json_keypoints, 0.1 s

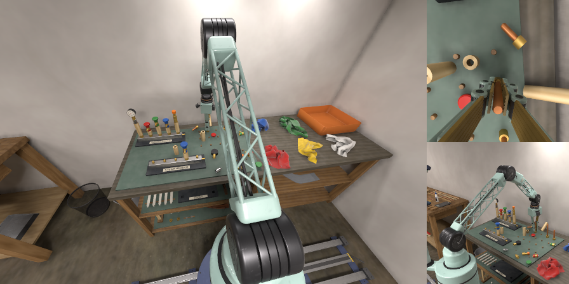R 774 -524 56, 0 0 -100, 64 -77 0, 13. Base. Head -45 41. Camera 39 150 766, 53 -53 -66, -71 -70 0
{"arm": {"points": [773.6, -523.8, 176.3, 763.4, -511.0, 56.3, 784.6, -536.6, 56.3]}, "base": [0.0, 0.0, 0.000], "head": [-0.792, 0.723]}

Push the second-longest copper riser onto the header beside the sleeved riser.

{"arm": {"points": [773.4, -523.7, 183.8, 767.6, -516.1, 63.8, 780.4, -531.5, 63.8]}, "base": [-0.1, 0.0, 0.000]}
